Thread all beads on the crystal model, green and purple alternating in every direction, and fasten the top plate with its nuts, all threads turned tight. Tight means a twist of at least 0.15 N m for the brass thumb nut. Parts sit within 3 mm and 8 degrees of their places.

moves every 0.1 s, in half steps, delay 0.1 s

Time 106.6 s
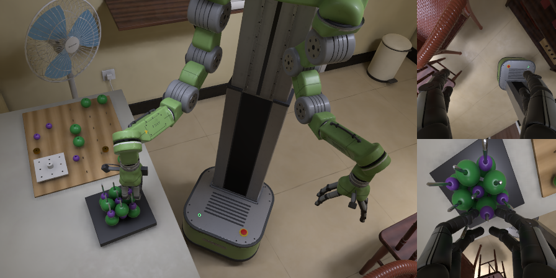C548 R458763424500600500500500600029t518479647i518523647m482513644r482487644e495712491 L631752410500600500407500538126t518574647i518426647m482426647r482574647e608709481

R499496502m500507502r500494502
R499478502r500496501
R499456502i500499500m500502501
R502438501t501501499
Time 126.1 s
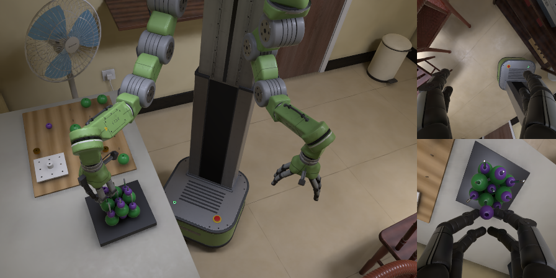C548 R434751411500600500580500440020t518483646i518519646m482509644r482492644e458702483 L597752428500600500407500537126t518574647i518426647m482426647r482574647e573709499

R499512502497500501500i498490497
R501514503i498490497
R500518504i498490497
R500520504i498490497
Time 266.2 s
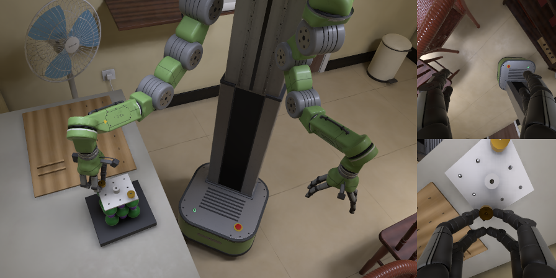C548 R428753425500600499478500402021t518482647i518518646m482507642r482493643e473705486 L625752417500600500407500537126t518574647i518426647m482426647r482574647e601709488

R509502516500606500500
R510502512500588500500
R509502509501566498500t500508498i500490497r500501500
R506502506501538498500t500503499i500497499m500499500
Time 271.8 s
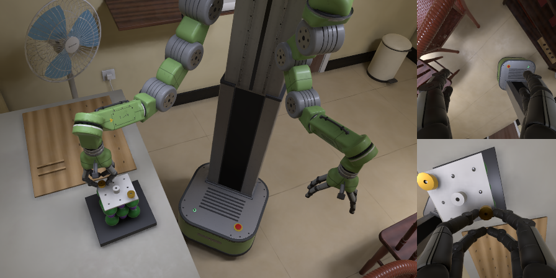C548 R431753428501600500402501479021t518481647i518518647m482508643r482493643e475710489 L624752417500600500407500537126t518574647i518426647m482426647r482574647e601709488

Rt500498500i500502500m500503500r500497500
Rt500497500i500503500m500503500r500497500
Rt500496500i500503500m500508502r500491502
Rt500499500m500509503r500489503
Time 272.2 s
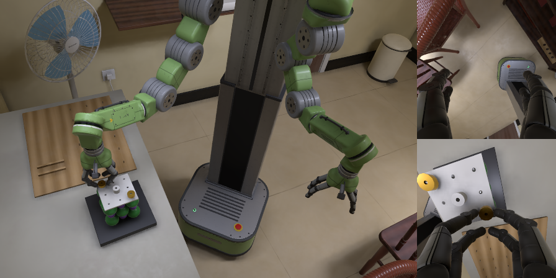C548 R431753428501600500402501479027t518478647i518521647m482511643r482490643e475710489 L625752417500600500407500537126t518574647i518426647m482426647r482574647e601709488

R499500502499498502500m500509503r500490503
R497500501499476502500m500506502r500493502
R494498499500444500500m500504501
R488498496500414500500t500500499
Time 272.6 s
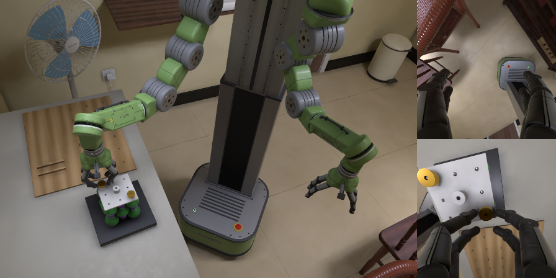C548 R431753428500600500406500466029t518477647i518523647m482520646r482479646e475710489 L625752417500600500407500537126t518574647i518426647m482426647r482574647e601709488

R486498492500394500500
R490498488500386500500m500501500
R491496486498386499500
R497498485498384499500
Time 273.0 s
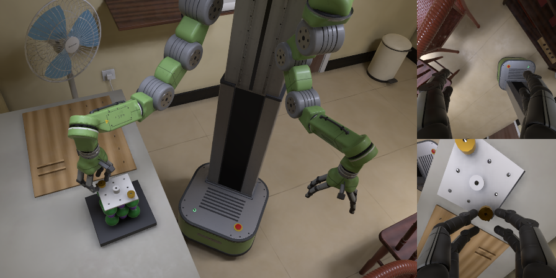C548 R428753425500600500458500409029t518477646i518523647m482522646r482478647e473707487 L624752417500600500407500537126t518574647i518426647m482426647r482574647e601709488

R500498484499384502500
R506498485499384502500
R507496488497384501500
R510498490498384499500
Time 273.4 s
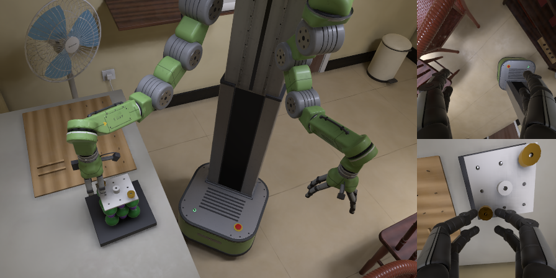C548 R428753422500600500543500410029t518477646i518523647m482522646r482478647e472703484 L624752417500600500407500537126t518574647i518426647m482426647r482574647e601709488

R515498490500386500500
R515498492499384502500
R516498495499384502500
R516500500500402500500
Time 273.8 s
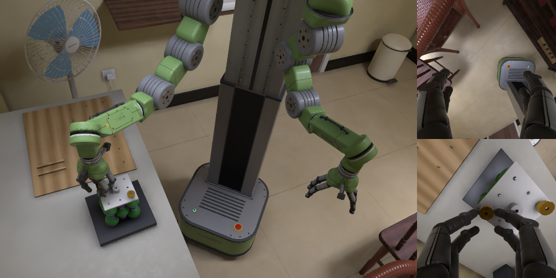C548 R431753419500600500597500475029t518477646i518523647m482522646r482478647e473701483 L624752417500600500407500537126t518574647i518426647m482426647r482574647e601709488

R512498502500424500500t500501500i500497499m500499500r500502500
R509498505500454500500t500504500i500494499m500495500r500505500
R504498502500480500500
Rt500504500i500495500m500495500r500505500
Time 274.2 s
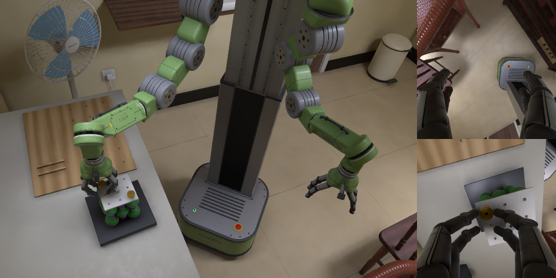C548 R433753419500600500597500522024t518480646i518520646m482520647r482481647e475701484 L625752417500600500407500537126t518574647i518426647m482426647r482574647e601709488

Rt500504500i500501500m500495500r500504500
R501498503t500501500i500498500m500499500r500501500
Rt500503499i500493498m500495498r500505498
R501500503498502499500t500506497i500487496m500491496r500510496
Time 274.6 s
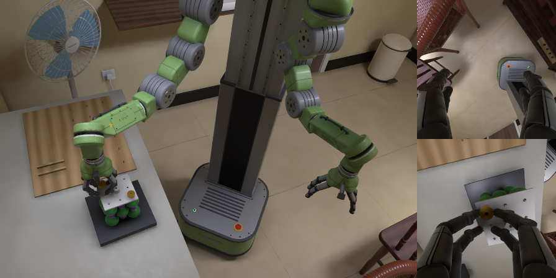C548 R433753419500600500597500523022t518482647i518520647m482516646r482485647e475701484 L625752417500600500407500537126t518574647i518426647m482426647r482574647e601709488

R496498503500526500500t500508496i500486494m500489495r500511495
R492498502500558500500t500508497i500486495
R487498502500586500500t500510497i500486495r500505498
R484498505500606500500m500497499
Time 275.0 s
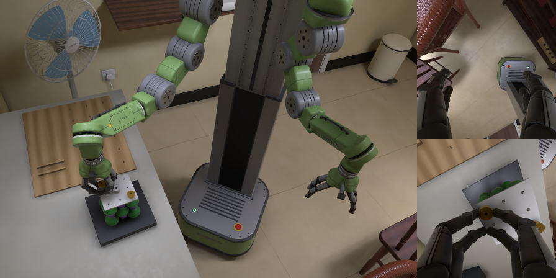C548 R432753419500600500600500494020t518482646i518517646m482507642r482494643e474701483 L625752417500600500407500537126t518574647i518426647m482426647r482574647e601709488

R484498509500614500500
R486498513500616500500
R490498515500616500500
R492498519500618500500
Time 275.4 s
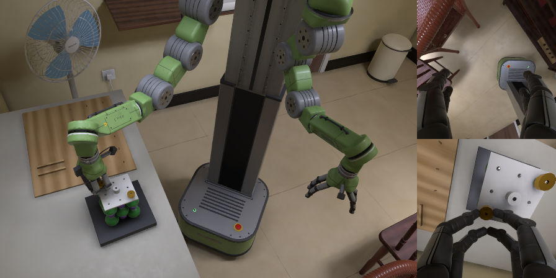C548 R429753421500600500561499421019t518482646i518518646m482507643r482494643e473702484 L624752417500600500407500537126t518574647i518426647m482426647r482574647e601709488

R497498519500618500500
R500498521500618500500
R506498519500616500500
R509498518501618498500
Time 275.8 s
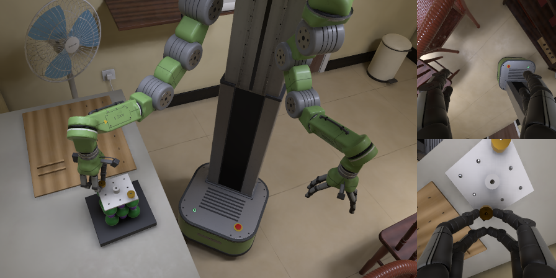C548 R428753425500600499478499402019t518482646i518517646m482507643r482494643e473705486 L624752417500600500407500537126t518574647i518426647m482426647r482574647e601709488

R512498516501618498500
R514498512500616500500
R513498509500598500500
R512498504500576500500t501508497i500489496m500497499r500503499
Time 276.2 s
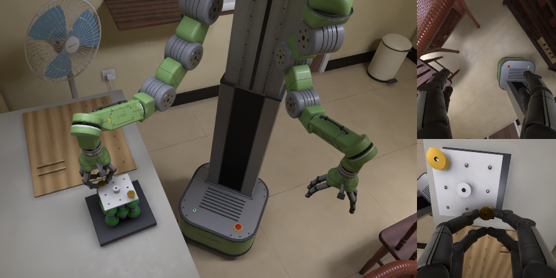C548 R430753428500600499412500453019t518482647i518517646m482507643r482494643e474709488 L624752417500600500407500537126t518574647i518426647m482426647r482574647e601709488

R508498502500548500500t500503499i500495499m500499500r500501500
R504498502500520500500t500499500i500501500m500501500r500499500
Ri500501500m500501500r500499500
Rt500499500i500502500m500502500r500498500
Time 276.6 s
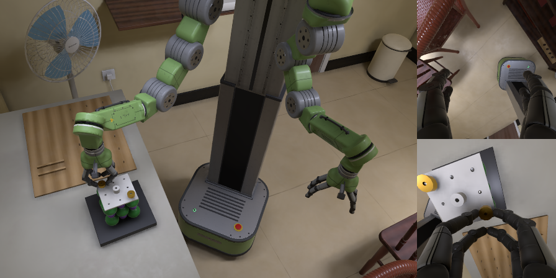C548 R431753428500600500402500481022t518480647i518518647m482508643r482493643e475710489 L624752417500600500407500537126t518574647i518426647m482426647r482574647e601709488

R502498501500500500500t500498500i500502500m500503500r500498500
Rt500496500i500504500m500504500r500496500
Ri500502500
Rt500499500m500507502r500491502
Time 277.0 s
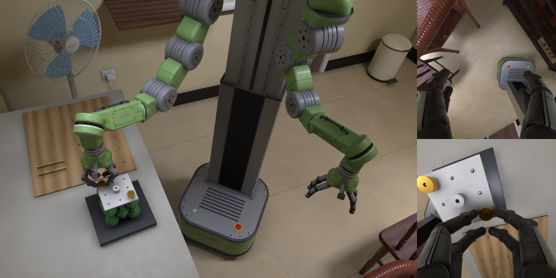C548 R432753428500600500402500481028t518477647i518521647m482511643r482490643e475710489 L625752417500600500407500537126t518574647i518426647m482426647r482574647e601709488

R501500503500494500500m500508503r500490503
R496500500500468500500i500501500m500508503r500491503
R491498500500438500500m500506502r500494502
R488498496500412500500
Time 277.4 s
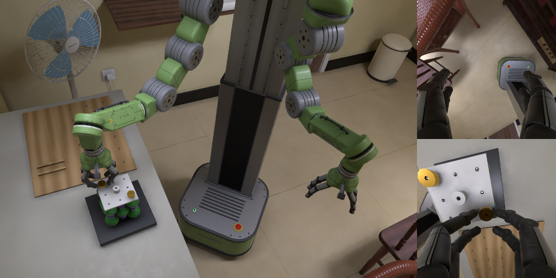C548 R431753428500600500406500465029t518477647i518522647m482520646r482480646e475710489 L625752417500600500407500537126t518574647i518426647m482426647r482574647e601709488

R489498492500392500500
R489498487498384499500r500499500
R491496486497384501500r500499500
R496498486499384502500
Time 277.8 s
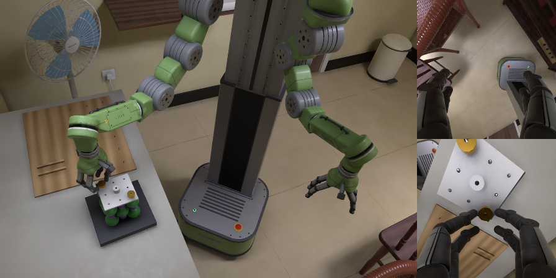C548 R428753425501600500460500409030t518477647i518523647m482522647r482478647e473707487 L624752417500600500407500537126t518574647i518426647m482426647r482574647e601709488

R501498485499384502500
R504498484500384500500
R508498486500384500500
R511498488498384499500
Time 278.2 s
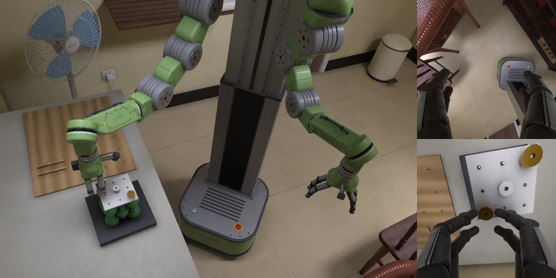C548 R428753422500600500544500410030t518477647i518523647m482522647r482478647e472703484 L625752417500600500407500537126t518574647i518426647m482426647r482574647e601709488

R514498491498384499500
R516498495499384502500
R518498496499388502500
R516500500500406500500
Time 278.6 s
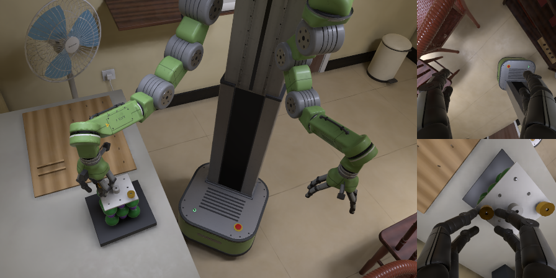C548 R431753419500600500597500476030t518477647i518523647m482522647r482478647e473702483 L624752417500600500407500537126t518574647i518426647m482426647r482574647e601709488

R511498501500430500500t501503500i500497500m500497500r500503500
R507498504500458500500t501506500i500495500m500495500r500505500
Ri500495500m500495500r500505500
R501498503500496500500t500506500i500495500m500495500r500505500
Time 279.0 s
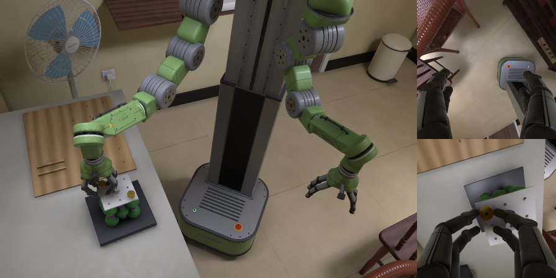C548 R433753419500600500598500520023t519481647i518520647m482519647r482481647e475701484 L625752417500600500407500537126t518574647i518426647m482426647r482574647e601709488

Rt500502499i500497499m500498499r500502499
Rt500505498i500492497m500494498r500506498
Rt500508496i500487495m500490496r500510496
Rt500510496i500486495m500490496r500510496
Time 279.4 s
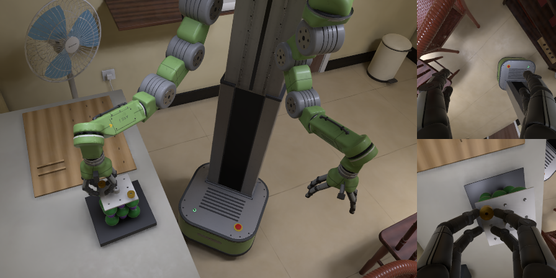C548 R433753419500600500598500521021t519482647i518519647m482513645r482486645e475701484 L625752417500600500407500537126t518574647i518426647m482426647r482574647e601709488

Rt500510496i500485495m500492497r500508497
R499498502498518499500t500510497
R495498502500548500500
R489498503500578500500
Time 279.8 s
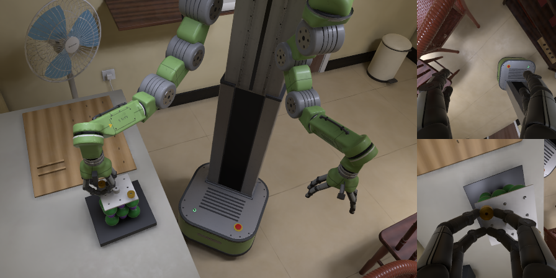C548 R433753419500600500599500511019t519483647i518518646m482506643r482493643e475701484 L625752417500600500407500537126t518574647i518426647m482426647r482574647e601709488

R486498506500600500500
R485498508500612500500
R487498511500616500500
R490498515500616500500
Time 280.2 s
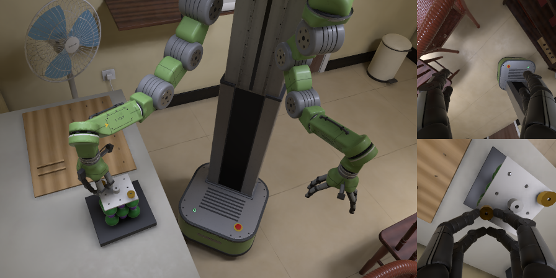C548 R430753420500600500580500440019t519483647i518518647m482506643r482493643e473702483 L624752417500600500407500537126t518574647i518426647m482426647r482574647e601709488

R492498516500616500500
R495498518500616500500
R500498518500616500500
R504498518500616500500
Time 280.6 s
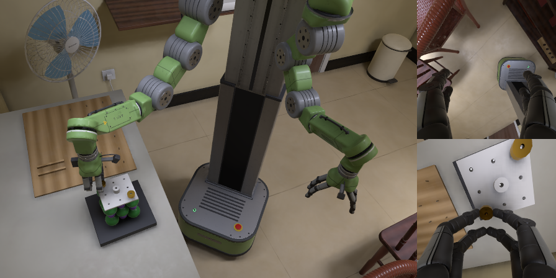C548 R428753424500600500506500400019t519482647i518518647m482506643r482493643e472704485 L624752417500600500407500537126t518574647i518426647m482426647r482574647e601709488

R507498517500616500500
R509500516500616500500
R513498514500616500500
R515498510500604500500
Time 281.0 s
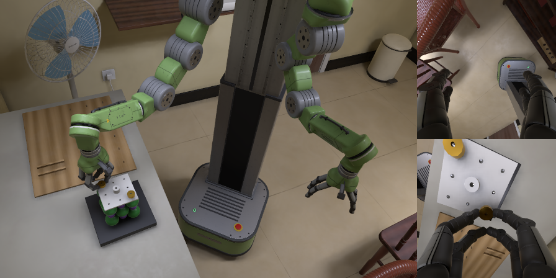C548 R429753427500600500427500432019t519482647i518517646m482506643r482493643e474708488 L625752417500600500407500537126t518574647i518426647m482426647r482574647e601709488

R513500505500584500500
R508498502500556500500t500506498i500493498m500499500r500501500
R504498502500528500500t501500500i500499500m500499500r500501500
Rt500499500i500501500m500501500r500499500
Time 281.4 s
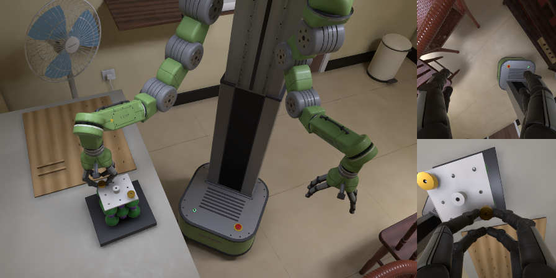C548 R431753428500600500402500479020t518482647i518518647m482507643r482493643e475710489 L625752417500600500407500537126t518574647i518426647m482426647r482574647e601709488

Rt500499500i500502500m500502500r500498500
Rt500498500i500502500m500503500r500497500
Rt500498500i500503500m500503500r500497500
Rt500496499i500503500m500509502r500491502
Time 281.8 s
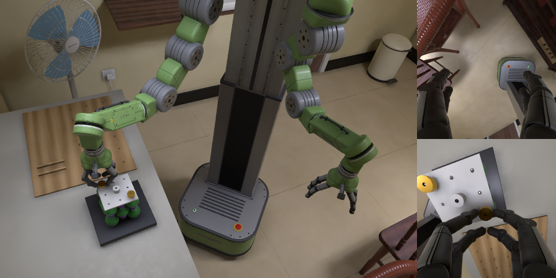C548 R431753428500600500402500481025t519479648i518520647m482509643r482491643e475710489 L625752417500600500407500537126t518574647i518426647m482426647r482574647e601709488

Rt500498499m500510502r500490502
Rm500510503r500491503
R499498502500480500500t500501500r500494502
R496496500500450500500m500504501r500496501
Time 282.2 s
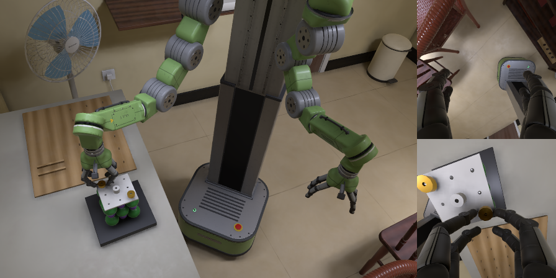C548 R431753428500600500402500479030t519476647i518522647m482519646r482481646e475710489 L625752417500600500407500537126t518574647i518426647m482426647r482574647e601709488

R490496497500420500500
R488496493500398500500
R488498489500388500500
R491498486498384499500
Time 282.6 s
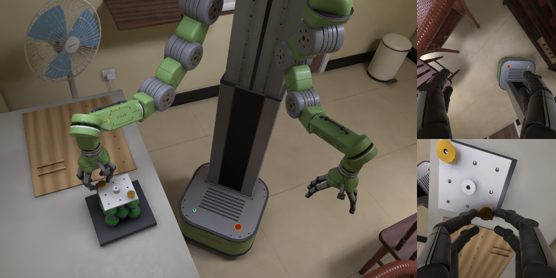C548 R429753427500600500434500425029t519477647i518522647m482522646r482478646e474708488 L625752417500600500407500537126t518574647i518426647m482426647r482574647e601709488

R494498486498384499500
R499498486499384502500
R503496486499384502500
R508498486500384500500
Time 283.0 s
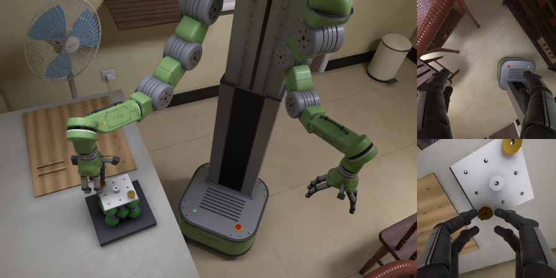C548 R428753423500600500515500401029t519477647i518522647m482522646r482478646e472705485 L624752417500600500407500537126t518574647i518426647m482426647r482574647e601709488

R509498487500386500500
R511498488498384499500
R515498492498384499500
R518498496499384502500
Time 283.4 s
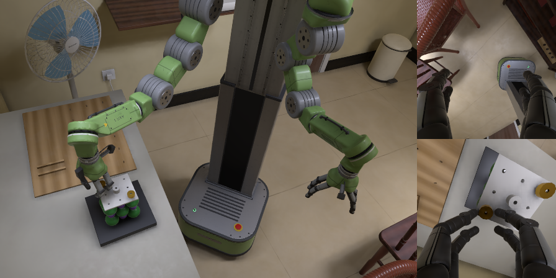C548 R430753420501600500585499448029t519477647i518522647m482522646r482478646e473702483 L625752417500600500407500537126t518574647i518426647m482426647r482574647e601709488

R516498500499398502500
R512500502500420500500t500501500i500499500
R508500502500448500500t500505500i500494500m500496500r500504500
R505502503500476500500t500505500
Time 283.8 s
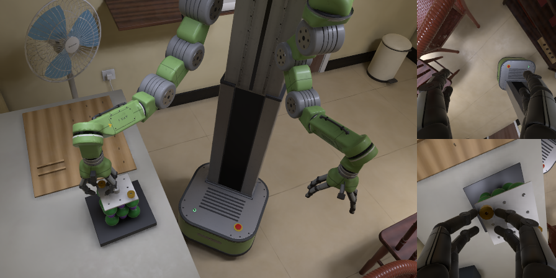C548 R433753419500600500599500514028t519478647i518522647m482522646r482478646e474701483 L625752417500600500407500537126t518574647i518426647m482426647r482574647e601709488

Rt500505500i500494500m500496501r500504501
Rt500501499i500499499m500496500r500504500
Rt500500499i500500499m500495500r500505500
Rt500505498i500492497m500496498r500504498
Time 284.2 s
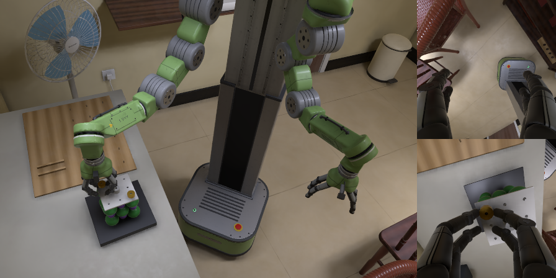C548 R433753419500600500598500520022t519481647i518519647m482517647r482483647e475701483 L625752417500600500407500537126t518574647i518426647m482426647r482574647e601709488

Rt500509498i500487496m500492497r500508497
R497498501500518500500t500511497i500484495m500490496r500510496
R493498501500550500500
R489498503500580500500
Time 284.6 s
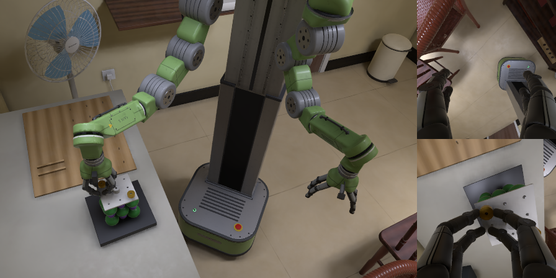C548 R433753419500600500600500510019t519483647i518518647m482508643r482492643e475701483 L625752417500600500407500537126t518574647i518426647m482426647r482574647e601709488

R486500506500602500500m500498499r500502499
R484498509500612500500
R486498513500614500500
R490498515500616500500
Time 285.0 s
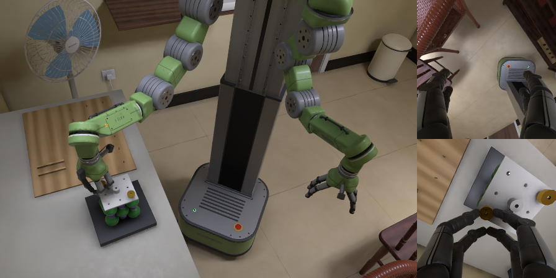C548 R429753420501600500578500438019t518483647i518518647m482507643r482493643e473702483 L624752417500600500407500537126t518574647i518426647m482426647r482574647e601709488

R493498517500616500500
R497500519500616500500
R499498520500616500500
R504498518500616500500
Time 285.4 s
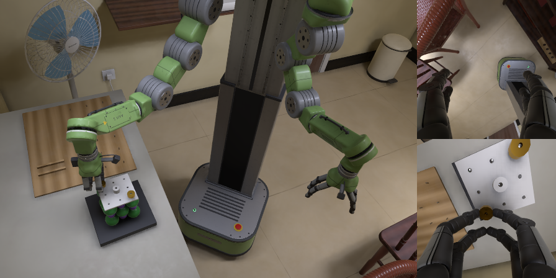C548 R428753424500600500503500400019t518482647i518518647m482507643r482493643e472704485 L624751417500600500407500537126t518574647i518426647m482426647r482574647e601709488

R507500517500616500500
R512500516500616500500
R514498512500614500500
R513498509501600498500
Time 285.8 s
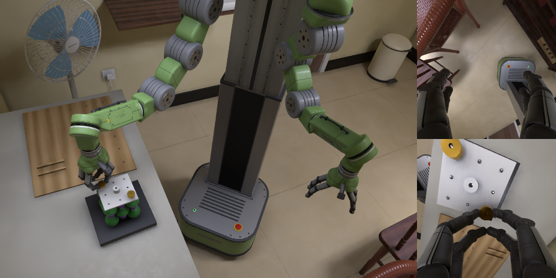C548 R429753427500600499425500433019t518482647i518517647m482507643r482493643e474708488 L625752417500600500407500537126t518574647i518426647m482426647r482574647e601709488

R512500507501580498500i500487495
R510500503500552500500t500505498i500494498m500499499r500501499
R506498501500526500500t500499500i500500501m500501500r500499500
R502498501i500501500
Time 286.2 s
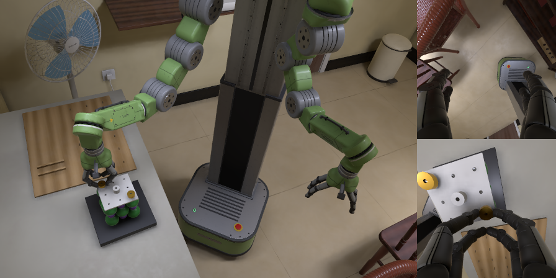C548 R431753428500600499402500479020t518482647i518518647m482507643r482493643e475710489 L625752417500600500407500537126t518574647i518426647m482426647r482574647e601709488

Rt500498500i500501499m500502500r500498500
Rt500498500i500502499m500503500r500497500
Rt500497500i500503500m500504501r500496501
Rt500496500i500504500m500509502r500491502
